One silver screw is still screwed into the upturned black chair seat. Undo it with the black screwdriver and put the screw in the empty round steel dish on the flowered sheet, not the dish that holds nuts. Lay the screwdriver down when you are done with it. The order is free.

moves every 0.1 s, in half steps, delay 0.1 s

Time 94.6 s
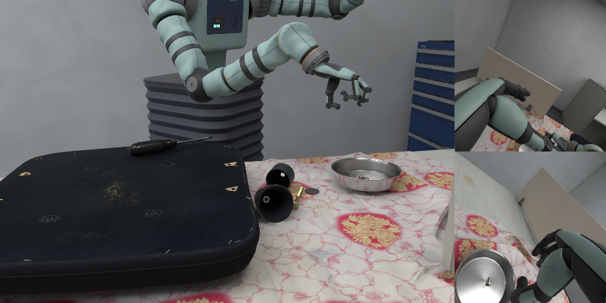C517 R568542470517597486577477440025t513513590i513565591m505536562e483533523 L606466539430530434431497572080t513510603i518411604m503411605e606481652

hold
hold
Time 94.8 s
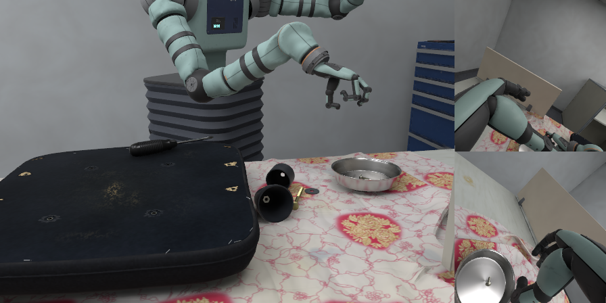C517 R568542470518597486577477440025t513513590i513565591m505536562e483533523 L606466539430530434431497572080t513510603i518411604m503411605e606481652

done
